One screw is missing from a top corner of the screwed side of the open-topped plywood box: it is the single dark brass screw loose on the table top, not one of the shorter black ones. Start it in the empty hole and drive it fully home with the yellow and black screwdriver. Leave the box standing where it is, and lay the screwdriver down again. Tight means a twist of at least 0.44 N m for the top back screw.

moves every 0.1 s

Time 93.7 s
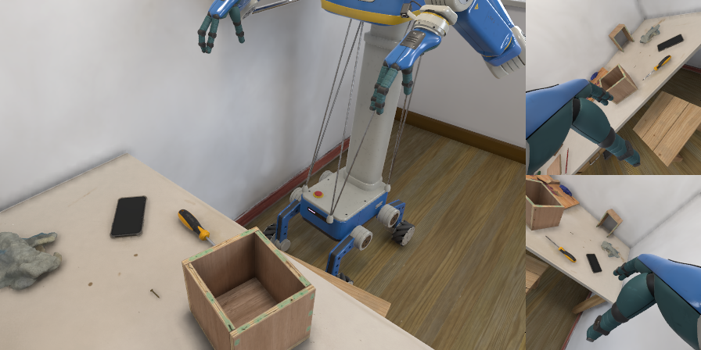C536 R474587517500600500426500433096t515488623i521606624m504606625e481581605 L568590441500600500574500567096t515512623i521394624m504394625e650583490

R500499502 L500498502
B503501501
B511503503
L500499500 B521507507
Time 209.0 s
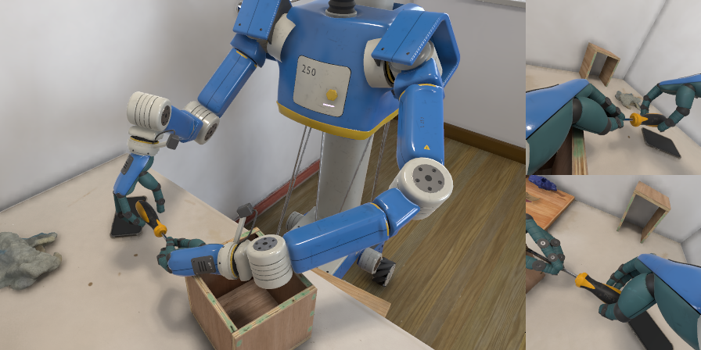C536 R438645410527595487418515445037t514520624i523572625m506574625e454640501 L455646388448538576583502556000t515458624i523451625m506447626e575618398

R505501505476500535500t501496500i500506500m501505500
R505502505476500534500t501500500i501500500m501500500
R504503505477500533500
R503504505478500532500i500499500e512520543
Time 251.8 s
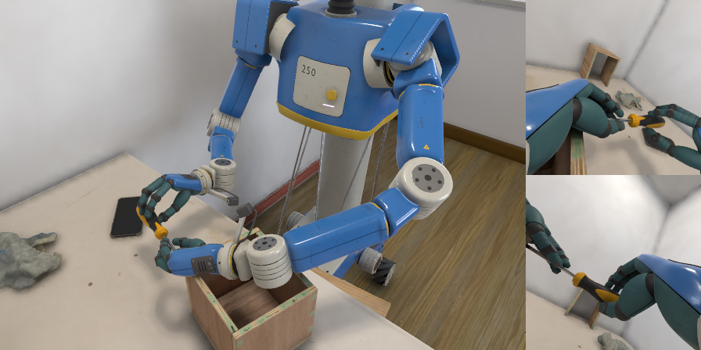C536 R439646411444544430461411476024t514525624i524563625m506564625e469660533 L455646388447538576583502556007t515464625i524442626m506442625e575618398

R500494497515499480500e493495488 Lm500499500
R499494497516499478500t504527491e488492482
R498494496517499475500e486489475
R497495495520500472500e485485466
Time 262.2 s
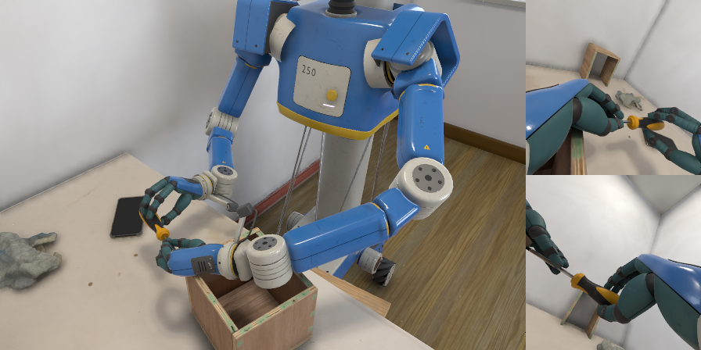C536 R440647411441532426470406484028t515519624i524560626m507563625e467659534 L455646388448538576583502556000t515459624i523448624m506445625e575618398

Rt501516497i499494497m499491497
Rt502525494i498490495m499488495
Rt502527493i497487496m499488495
R500499499i497487496m499487495 Lt500498499m500502499
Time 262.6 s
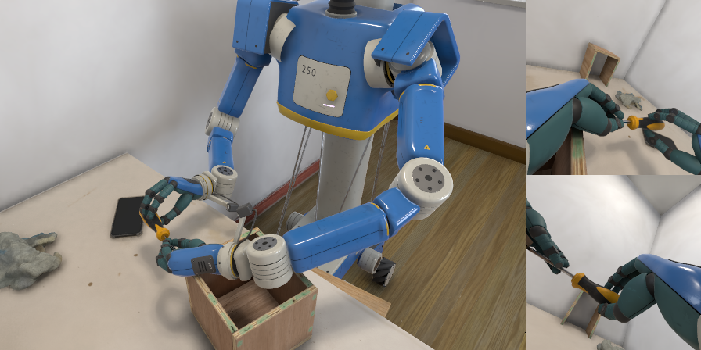C536 R440647411441532426470406484024t515522624i524560625m506561625e467659534 L455646388448538576583502556000t515459624i523448624m506444625e575618398

R501499498501500499500 Lt500499500i500501500m500501500
R501498497504500495500t503526492 Lt500502500i500498500m500498500
R500496497509500488500 Lt500504500i500496500m500496500
R499494497512500484500 Li500496500
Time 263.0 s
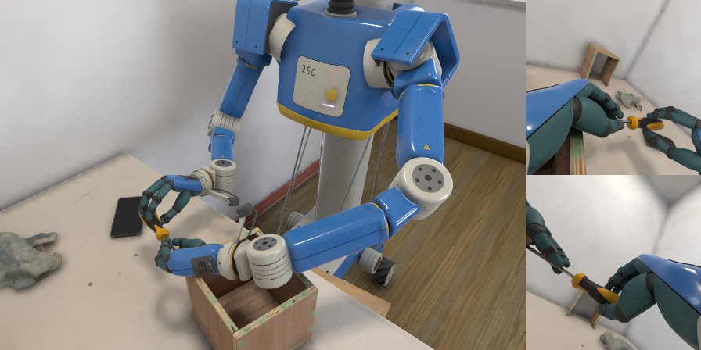C536 R440647410445544429460412476023t514522624i523559625m506561625e469660533 L455646388447538576583502556003t515462624i523446624m506441626e575618398

R499493497514499482500 Lt500503500
R499492497515499480500e490493485 Lt500502500i500497501m500501500
R499492497517499478500e484489479 Lt500502500m500501500
R498493496519500475500e482486471
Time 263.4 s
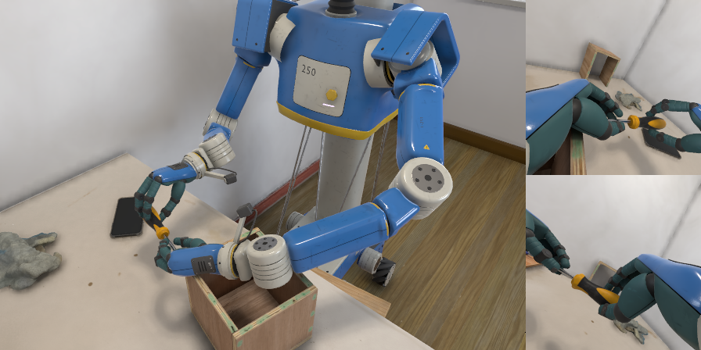C536 R439646410462572441438433459023t514521624i523559625m506560625e466658528 L455646388447538576583502556008t515465624i523442625m506441626e575618398

R497494495522500471500 Li501499500
R496495495524500467500
R496496495524500465500
R496498495524500464500 Li500499500
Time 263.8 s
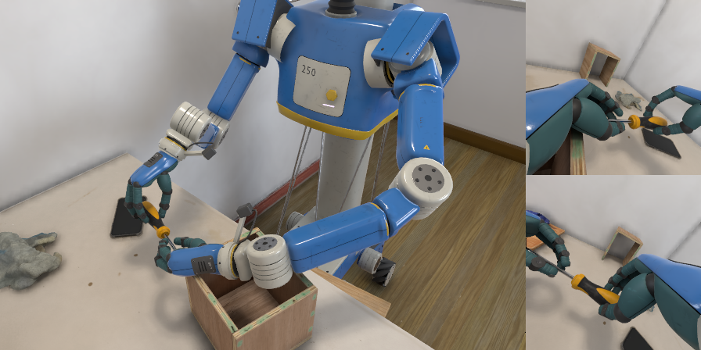C536 R439645410501595469418483445023t513521624i523559625m506560625e461650511 L455646388447538576583502556009t515465624i524442625m506441626e575618398

R496498495525500464500
R496500494525500464500e482457456 Lt500496500i500504500m500505499
R496501495525501464500e480452461
R496501495524501465500e485451462 Lt500496500i500505500m500505500
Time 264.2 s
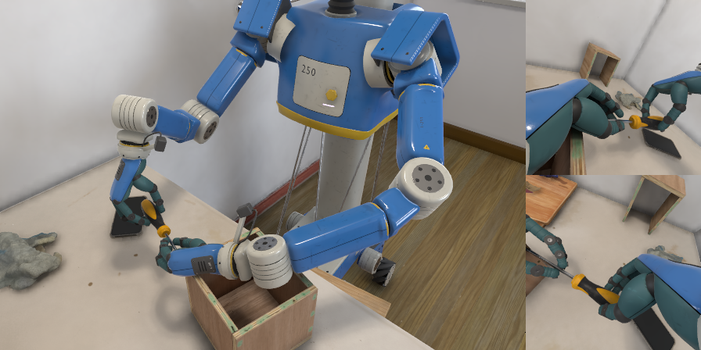C536 R439646409548588502425542450023t513521624i523559625m505560625e454634494 L455646388447538576583502556003t515463624i524445625m506445625e575618398

R497502496522501467500 Lt500501500i500505500m500504500
R499502497517501474500 Lt500499500i500501500m500499500
R501501498509501487500 Lt501495498i499501499m500500499
R502499499499500502500t502514497i500494498m500494498 Lt501493498i499501499m500500499
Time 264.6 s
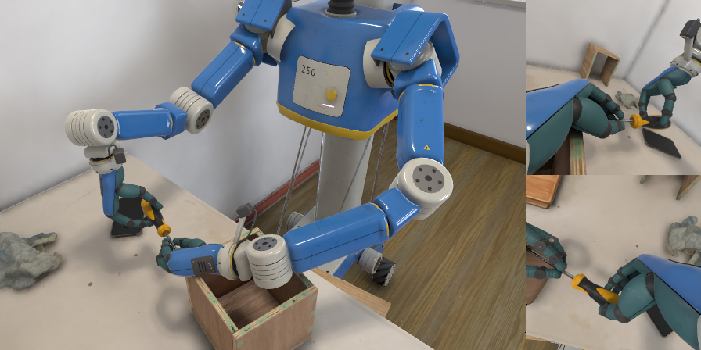C536 R439646409571569516441570461023t514521624i523559625m505560625e452620483 L455646388447538576583502556000t515462624i524447625m506447624e575618398

R503497499489500517500t499500500i500499500m500499500 Lt501493498m500502499
R504497500481500528500t500498500i500502500m500502500
R505497502477500534500t500496500i499504500m500504500
R505498503476500535500t501492500i500515500m500514500
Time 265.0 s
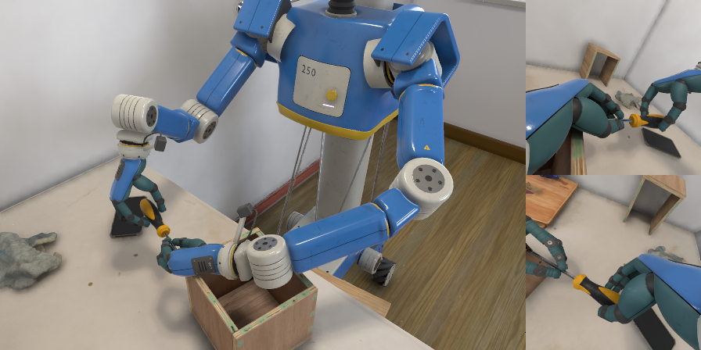C536 R439645409537593494421529446031t513518624i523564626m506564626e454634494 L455646388448538576583502556000t515461624i524447625m506448624e575618398

R505499504476500534500t501493500i500518499m500517499
R505501504476499534500t501499500i501513499m501512499
R505502505476499534500t501503500i501504500m501504500
R505503505476500534500m501499500
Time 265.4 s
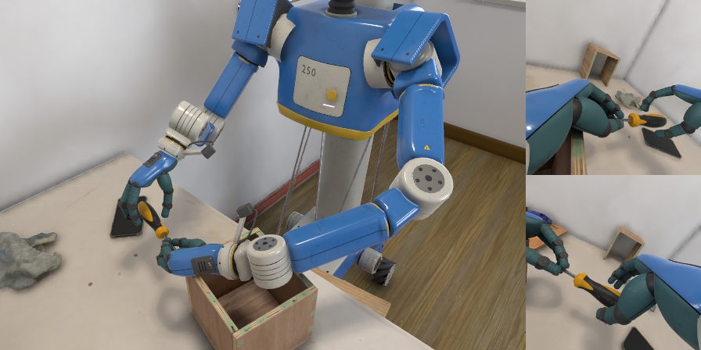C536 R439645410491592462422470446048t514515624i524578625m506578625e457648512 L455646388448538576583502556000t515459624i524447625m506447624e575618398

R504504505476501533500i500498500e513523547
R503504505478500530500i500499500m500499500e514518540
R502504504480500527500e515515532
R501505503483500524500
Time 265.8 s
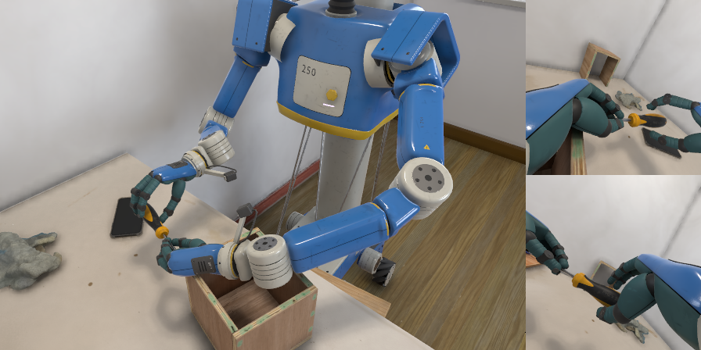C536 R440645411458566437443427462046t515516624i524577625m507577625e463656529 L455646388447538576583502556000t515459624i524447625m506447624e575618398

R501506501485501522500
R500506501485501521500
R501506501486500520500e505503506
R501504501489500516500e498500502
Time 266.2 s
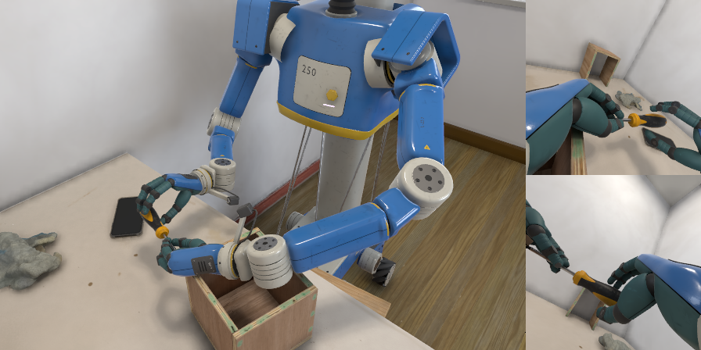C536 R440647411443537427467408479046t515516624i524577625m507577625e468660534 L455646388448538576583502556000t515459624i524447625m506447624e575618398

R500501500494500508500e497499499
R499499499
hold
hold
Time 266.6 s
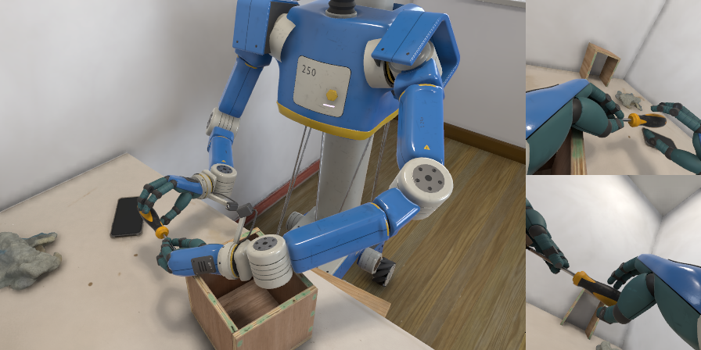C536 R440647411441533426471406482046t515516624i524577625m507577625e468659534 L455646388447538576583502556000t515459623i524447625m506447624e575618398

R500498500501500501500t500505500i500495500m500495500
R501496500502500501500t501505500i500497500m500498500
Ri500496500m500496500
Rt500504500i500495500m500495500
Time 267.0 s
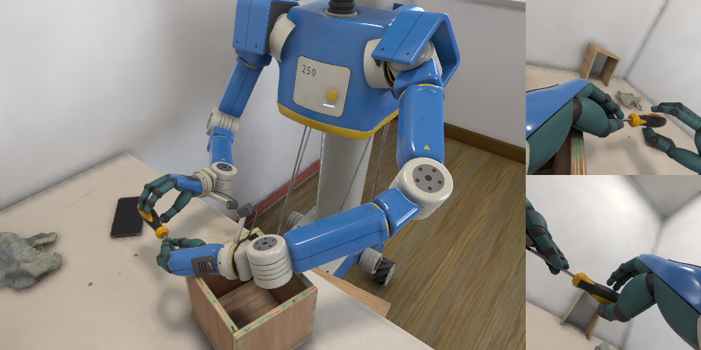C536 R440646411441533427471406480037t515521624i524573625m507573625e467659534 L455646388447538576583502556000t515459623i524447625m506447624e575618398

Rt500504500i500495500
Rt500504500i500495500m500495500
Rt500505500i500495500m500495500 Lt500496499
Rt500499500i500495500m500495500
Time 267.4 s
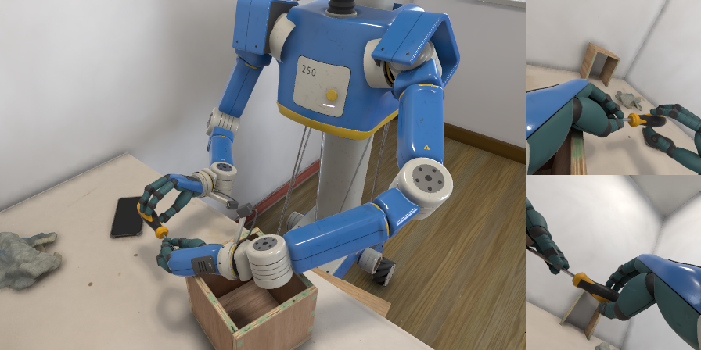C536 R440646411441533427471406480029t515523625i524567626m507568626e467659534 L455646388447538576583502556000t515459624i524447625m506447624e575618398

Ri500497500m500501500
Rt501512497i499496498m500496498
Rt502524494i499493498m499492497
Rt502529491i498489496m499488495
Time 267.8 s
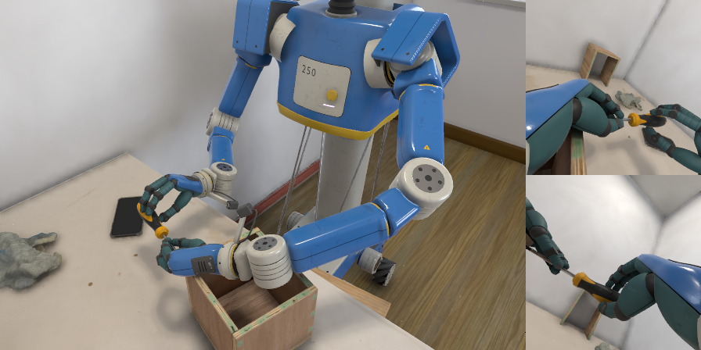C536 R440646411441533427471406480026t515525624i524566625m506567625e467659534 L455646388447538576583502556000t515459624i524447625m506447624e575618398

R501499498 Lt500499500i500500499m500500499
R501499497502500498500i498487496m500487495 Lt500503500i500497500m500497500
R500498497506501492500 Lt500506501i500494501m500495501
R500496498510501485500 Lt500506501m500495501
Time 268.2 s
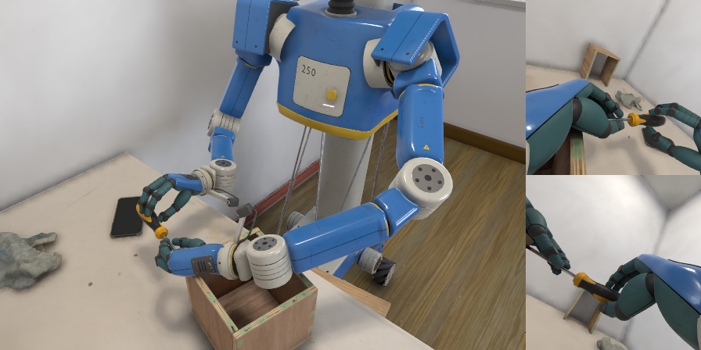C536 R440646410443541429464410476025t514526624i523565625m507567625e469660533 L455646388447538576583502556005t515463624i524443625m506443625e575618398

R500495498512500481500e502500491 Lm500496501
R499495497514500480500e494495487 Lm500498500
R498496496516500478500e488492481
R497496496517500475500e487489474 Lm500501500
